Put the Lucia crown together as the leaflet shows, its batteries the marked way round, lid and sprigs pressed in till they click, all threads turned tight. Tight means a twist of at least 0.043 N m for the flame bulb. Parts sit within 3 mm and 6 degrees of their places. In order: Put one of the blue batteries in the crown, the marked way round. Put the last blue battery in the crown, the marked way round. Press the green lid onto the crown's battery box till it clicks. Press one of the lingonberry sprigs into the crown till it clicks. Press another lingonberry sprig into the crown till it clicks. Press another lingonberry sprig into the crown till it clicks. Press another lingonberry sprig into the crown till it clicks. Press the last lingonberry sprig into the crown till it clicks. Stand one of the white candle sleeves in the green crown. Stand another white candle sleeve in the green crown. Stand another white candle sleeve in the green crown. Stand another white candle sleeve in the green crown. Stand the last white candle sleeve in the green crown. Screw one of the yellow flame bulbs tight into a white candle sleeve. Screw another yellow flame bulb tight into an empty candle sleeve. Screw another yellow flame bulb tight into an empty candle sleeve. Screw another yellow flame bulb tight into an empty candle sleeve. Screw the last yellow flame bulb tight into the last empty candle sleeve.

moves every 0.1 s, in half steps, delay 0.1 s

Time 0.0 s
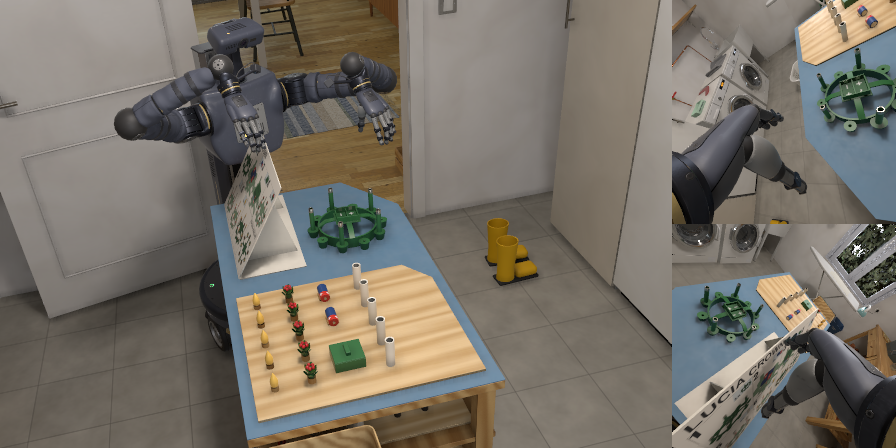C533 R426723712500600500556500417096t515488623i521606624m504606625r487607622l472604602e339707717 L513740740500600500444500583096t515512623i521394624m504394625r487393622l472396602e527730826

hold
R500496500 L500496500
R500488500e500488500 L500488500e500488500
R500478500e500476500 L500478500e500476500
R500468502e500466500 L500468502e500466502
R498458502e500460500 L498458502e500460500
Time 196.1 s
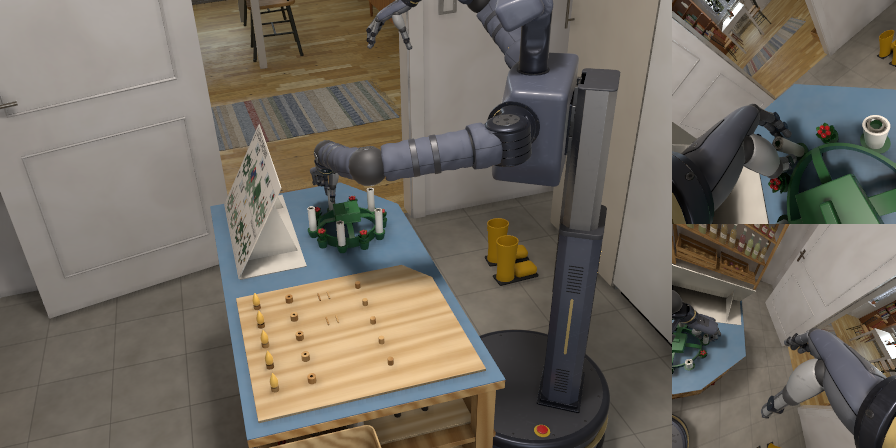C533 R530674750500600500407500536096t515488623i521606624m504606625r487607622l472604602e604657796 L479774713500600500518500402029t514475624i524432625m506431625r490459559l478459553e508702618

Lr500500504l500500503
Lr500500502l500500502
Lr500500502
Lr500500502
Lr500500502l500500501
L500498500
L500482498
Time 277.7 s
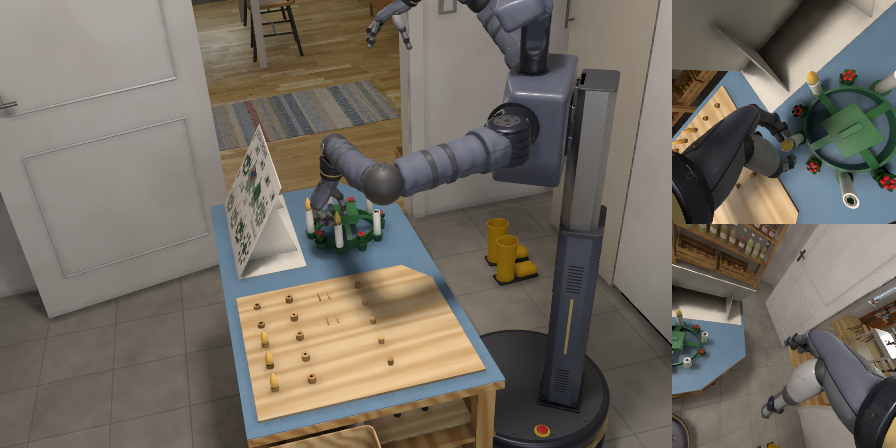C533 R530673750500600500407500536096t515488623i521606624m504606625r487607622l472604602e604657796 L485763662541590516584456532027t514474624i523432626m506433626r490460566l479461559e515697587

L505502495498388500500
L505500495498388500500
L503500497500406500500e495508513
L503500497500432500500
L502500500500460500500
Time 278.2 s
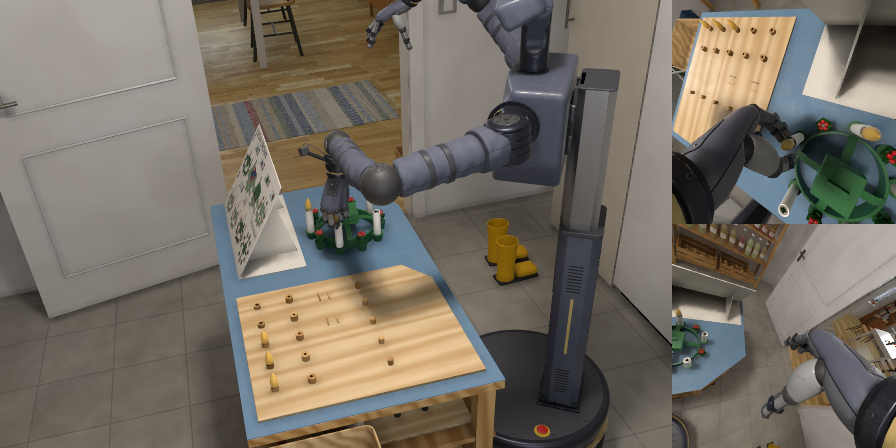C533 R530674750500600500407500536096t515488623i521606624m504606625r487607622l472604602e604657796 L485763662513590541528457586027t514474624i523432626m506433626r490460566l479461559e514699590

hold
hold
Lt501499500i500502500m500502500
Lt501495500i500506500m500506500
hold
Lt500495500i500506499m500506499
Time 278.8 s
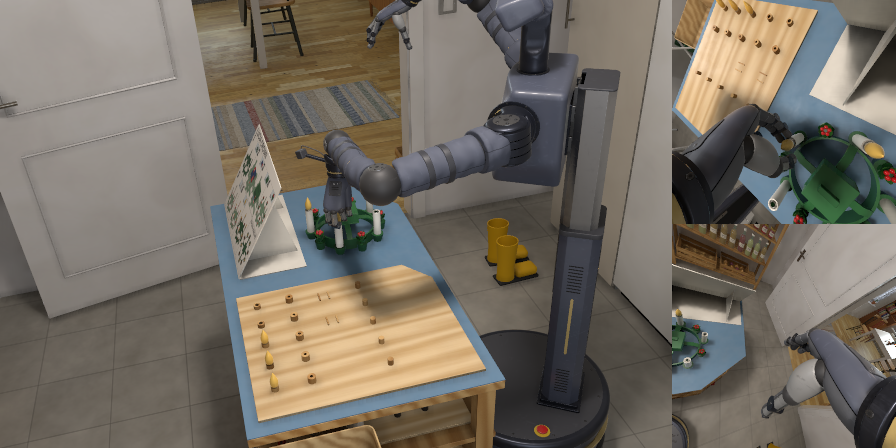C533 R530674750500600500407500536096t515488623i521606624m504606625r487607622l472604602e604657796 L485763662510590542522457587021t515472624i524435626m507436626r490460566l479461559e514699591

Lt500496500i500507499m500501499
Lt500496500i500504500
Lt500499500i500501500m500502499
Lt500495499i499502499m500505499r500500499l500500499
Lt501492497i499504498m499507498r500500497l501500497
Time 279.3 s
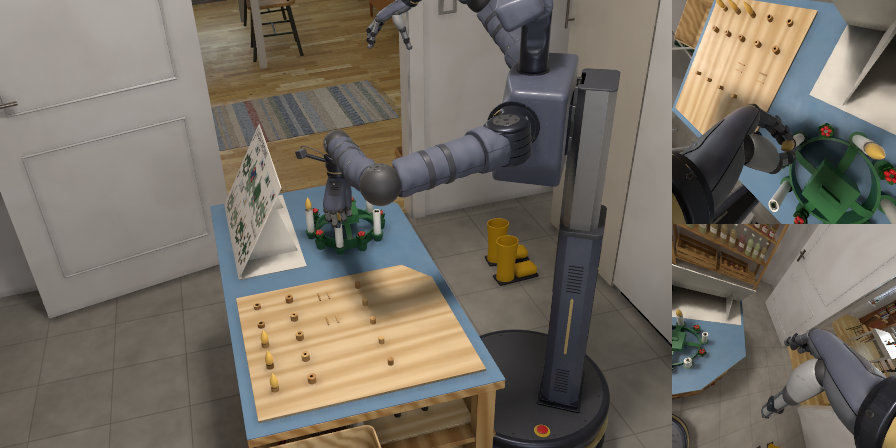C533 R530673750500600500407500536096t515488623i521606624m504606625r487607622l472604602e604657796 L485763662510590542522457587015t515468625i524439626m507438625r490460566l479461559e514699590

L500500500500514500500
L498500500500538500500t501491498i499505499m500507498r500500497l501499497
L497498503500566500500i499505499m500506498r500500497l501499497e504490489
L495498503500592500500t500491498
L493500506500608500500r500500497l500500498
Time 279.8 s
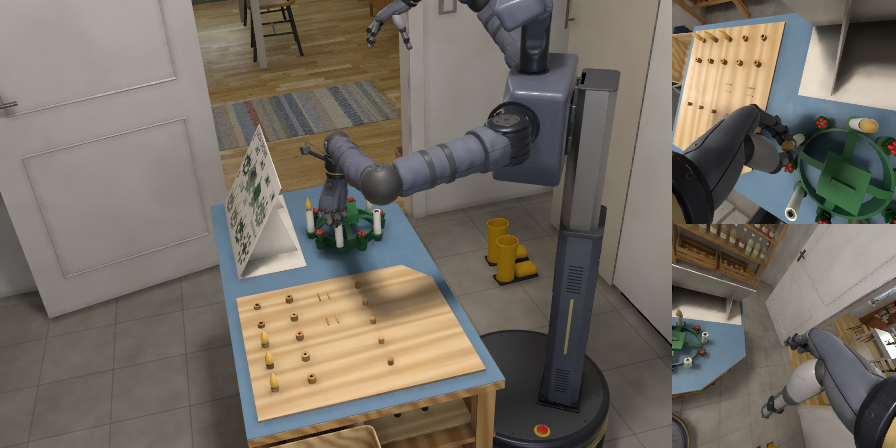C533 R530673750500600500407500536096t515488623i521606624m504606625r487607622l472604602e604657796 L485763662528590533559457568013t516467625i524440626m506439626r490460561l479460555e515698589

L495500507500612500500t499491497r500499497l500500498e503492493
L497500507500612500500t499490497i499505498m500506497l500500498
L497500507500612500500t499489496i499506498m500507497r500499498l500499498
L500500508500612500500t500487496r500499498
L502500508500612500500e498496502
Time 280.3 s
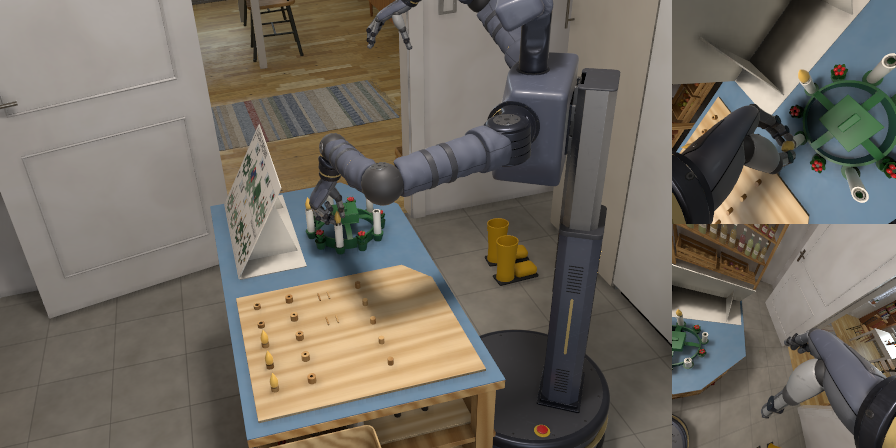C533 R530674750500600500407500536096t515488623i521606624m504606625r487607622l472604602e604657796 L484763663543590491588456483013t516468624i524440625m506439626r490459557l479460552e515697588

L506498507500612500500r499499499l500499499e498494502
L506498507500612500500r499499499e496500509
L507500505502612500500e497504507
L509500502502612500500
L509500502500614500500
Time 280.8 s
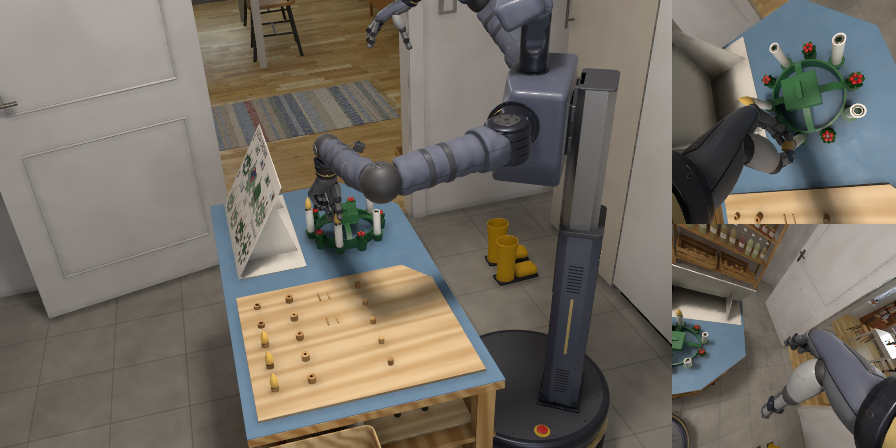C533 R530673750500600500407500536096t515488623i521606624m504606625r487607622l472604602e604657796 L485763663513590459529457414013t516467624i524440625m506439626r490457556l478459551e514697590

L508500500500614498500t499490497
L508500498500612498500t499491497i499505498m500506497e495502513
L507500496500612500500i499504499m500506498e495498513
L507498494500612500500e495498513
L507498494500612500500e496500511
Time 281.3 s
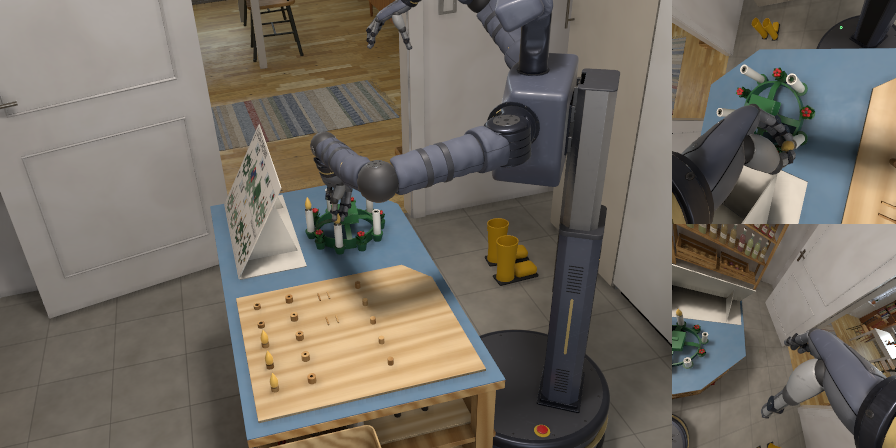C533 R530674750500600500407500536096t515488623i521606624m504606625r487607622l472604602e604657796 L485763663471590468439457433013t516468624i523440625m506439626r490457556l478459551e513698593

L507500492500612500500e496502511
L505500493498612500500e496498511
L503500493498598500500
L501500496500576500500t499491498m500505498
L500498498500546500500t499496499i500502499m500502499
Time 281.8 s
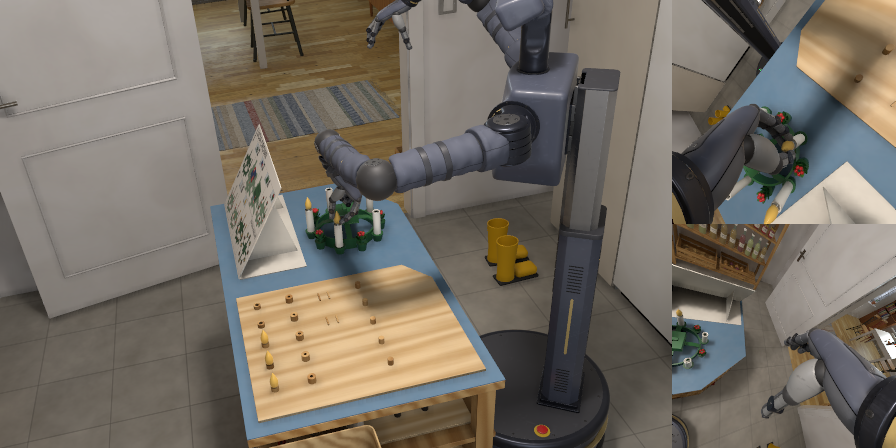C533 R530674750500600500407500536096t515488623i521606624m504606625r487607622l472604602e604657796 L485763663456590502410456503013t516468624i523440625m506440626r490457556l478459551e512698595

L500498500500518500500t500501500i500499500m500499500
Lt500502500i500498500m500498500
L500500500t500503500i500497500m500497500
L500500500t500504500i500496500m500496500
Lt500504500i500494500m500494500r500501502l500501501
Lr501503503l500501503
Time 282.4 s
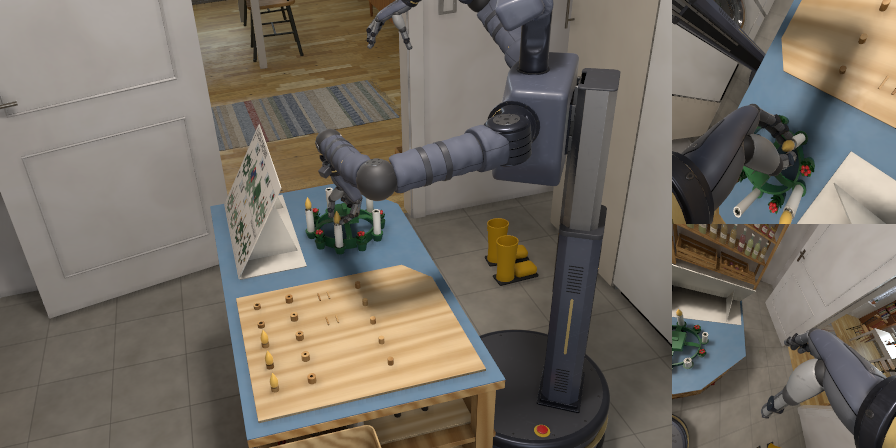C533 R530674750500600500407500536096t515488623i521606624m504606625r487607622l472604602e604657796 L485763663457590508411456516021t515472625i524436625m507436626r490457556l478459551e512698595

Lm500497499r500502506l501503504
Lr500501504l501501506
Lr500500503l500500504
L500500502500484500500r500500502l500500503
L500500502500456500500m500501500r500500502l500500502
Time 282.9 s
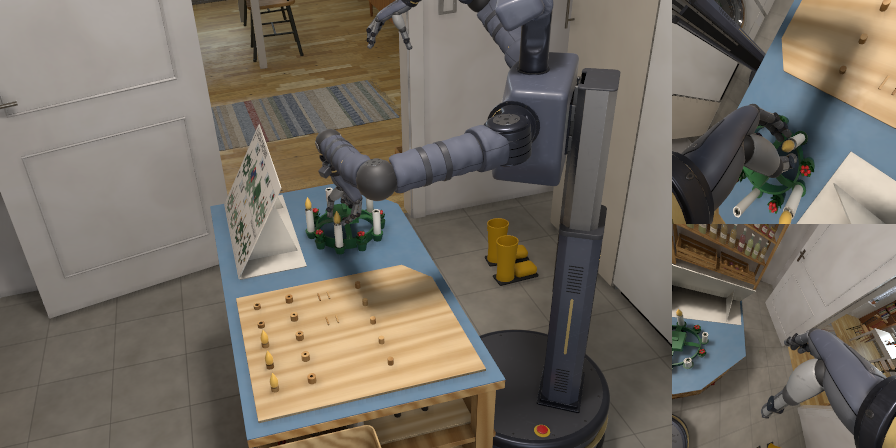C533 R530674750500600500407500536096t515488623i521606624m504606625r487607622l472604602e604657796 L485763663457590507411456514027t515474624i524432626m507432625r490460562l478460557e512699595

L499500504500426500500r500500502e498498502
L499500506500402500500r500500502l501500502
L497498507500392500500r500500502
L497500505500388500500e504498489
L495500503500388500500
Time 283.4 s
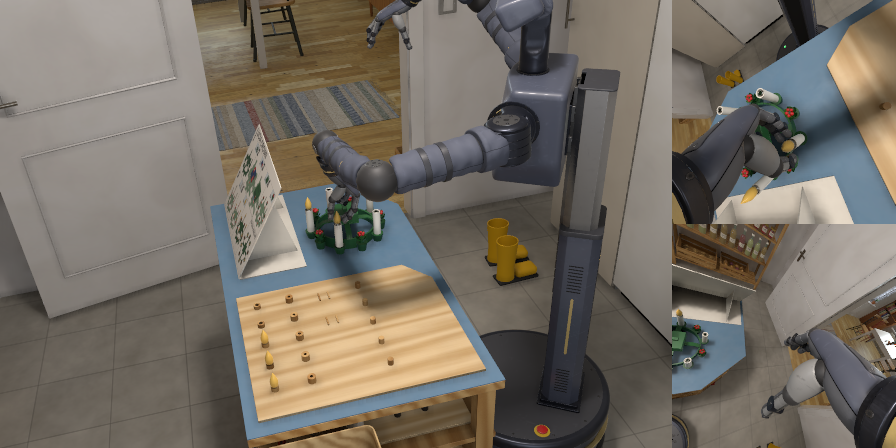C533 R530674750500600500407500536096t515488623i521606624m504606625r487607622l472604602e604657796 L485763663463590477423456454027t515474624i524432626m507433625r490460565l479461560e513699594

L495498503500388500500
L494500501500388500500
L492500502500388502500e506490482
L492500500500388502500
L493498497500388500500
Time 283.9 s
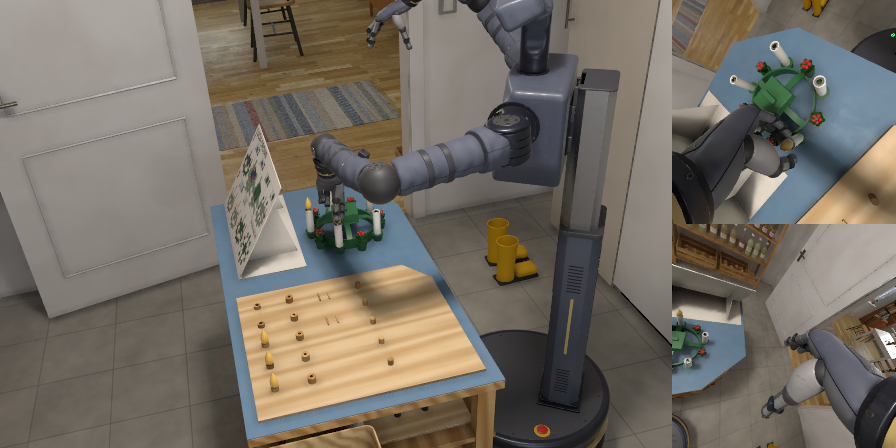C533 R530674750500600500407500536096t515488623i521606624m504606625r487607622l472604602e604657796 L485763663506590456512456411027t515474624i524432626m507433625r490460566l479461560e514697590

L495500497500388500500
L495500495500388502500e505492487
L496500493500388502500
L496498493500386500500
L499500494500386500500
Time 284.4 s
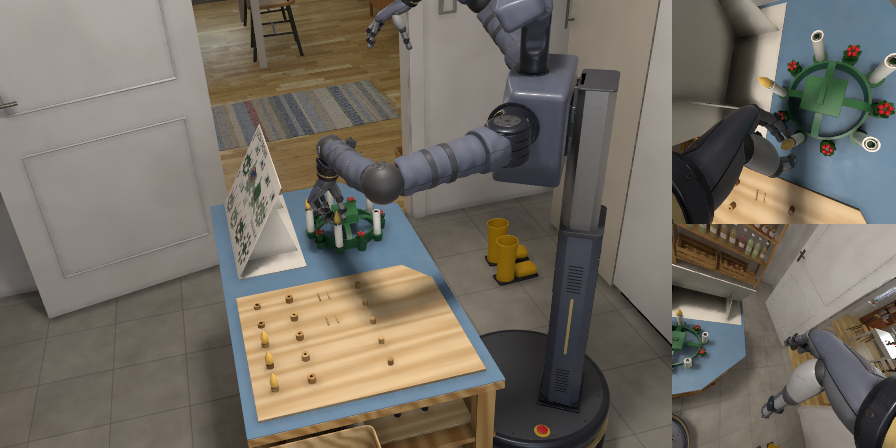C533 R530674750500600500407500536096t515488623i521606624m504606625r487607622l472604602e604657796 L485763662540590484584457466027t515474624i524432626m507433625r490460566l479461560e515697587

L501500494500388500500e500498500
L503500493500388500500
L503500493500388500500
L505502495500388500500e496504509
L505500495500388500500
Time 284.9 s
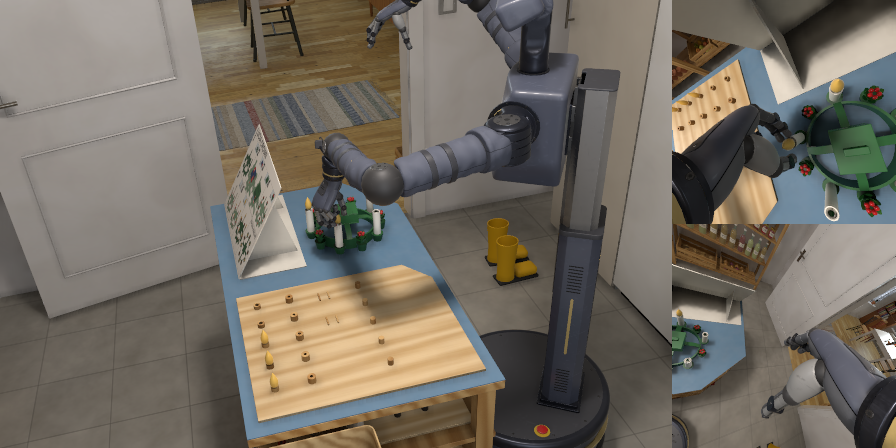C533 R530674750500600500407500536096t515488623i521606624m504606625r487607622l472604602e604657796 L485763662534590528570456556027t515474624i524432626m507433625r490460566l479461560e515698588

L503498497500406498500
L504498499500432498500
L502500500500462500500
L500500500500486500500
L500500500
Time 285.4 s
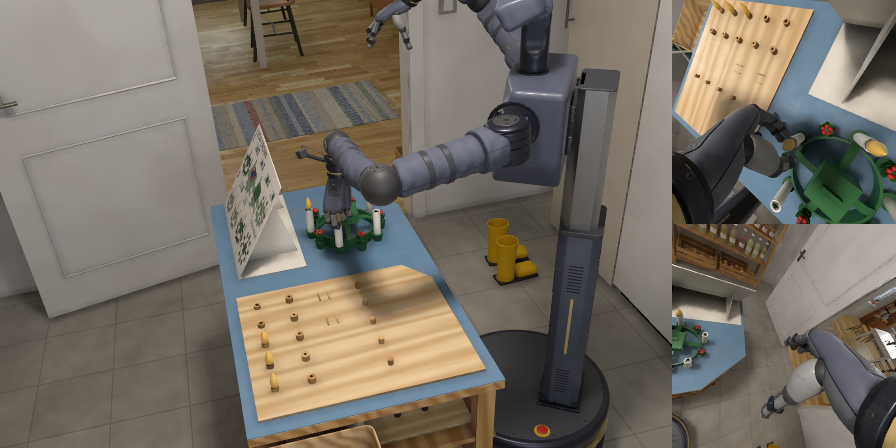C533 R530674750500600500407500536096t515488623i521606624m504606625r487607622l472604602e604657796 L485763662511590542523456587027t515474624i524432626m507433625r490460566l479461560e514699590

L500500500500500500500
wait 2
Lt500495500i500505500m500505500
hold
Lt500495500i500506500m500505500
Lt500495500i500506500m500505500
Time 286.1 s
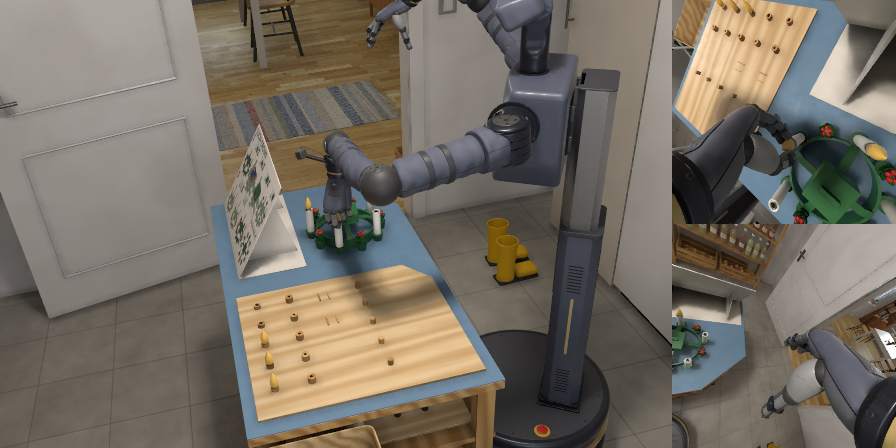C533 R530673750500600500407500536096t515488623i521606624m504606625r487607622l472604602e604657796 L485763662510590542522456587019t515470625i524436626m507437625r490460566l479461560e514699590

Lt500496500i500506500m500505500
Lt500499499i500502499m500501499
Lt500494498i499503499m500502499r500500499l500500499
Lt501488496i499505497m499504497r500500497l500500497
L500500502500504500500t501486496i499507498m499505498
L500500500500524500500r500500497l501500497
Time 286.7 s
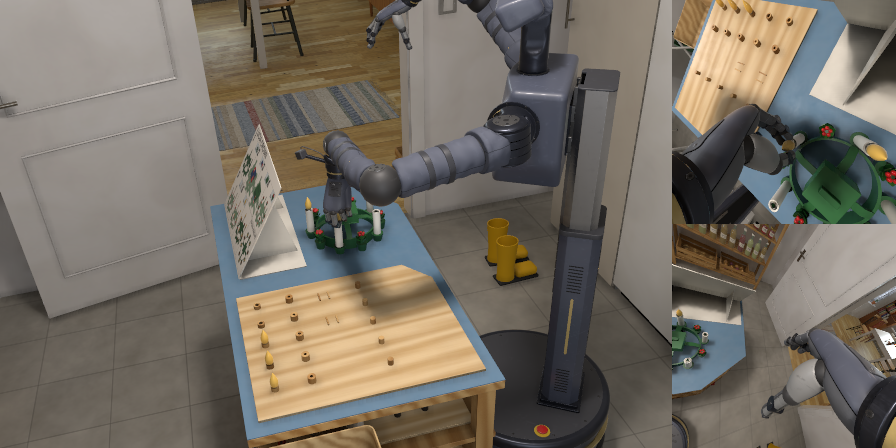C533 R530674750500600500407500536096t515488623i521606624m504606625r487607622l472604602e604657796 L485763662511590542522456587014t515468624i524439625m506439625r490460564l479461558e514699590

L498498500500548500500m500507497r500500497l501499497e501488496
L494500501500576500500
L495500503500596500500i498507498r500500497l500500498
L495500505500602500500r500499497l500500498
L495500507500604500500e503494493
